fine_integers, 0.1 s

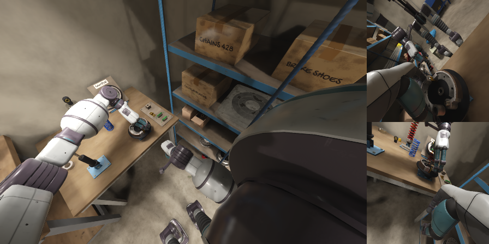R 394 -132 766, 1 0 -100, 99 -10 1, 19, tips 21 30 153, 23 85 155, 9 54 93. L 671 -91 833, 8 -37 -92, 97 23 -1, 100, tips 22 3 154, 29 -120 155, 6 -116 155. Base. Camera 124 -43 1507, 46 -34 -82, -59 -81 0
39447,-13249,76590,23250,21025,116,1901,2128,3034,15277,2264,8540,15489,861,5411,9319,67082,-9130,83278,17501,22088,-3598,10035,2197,266,15366,2947,-12048,15483,590,-11570,15469,0,0,0

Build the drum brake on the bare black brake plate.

39459,-13249,76588,23250,21026,116,1918,2116,3045,15276,2316,8517,15488,858,5409,9327,66998,-9073,82078,17599,22004,-3606,8496,2245,-1444,15536,2786,-10784,15657,710,-11098,15459,3,3,3
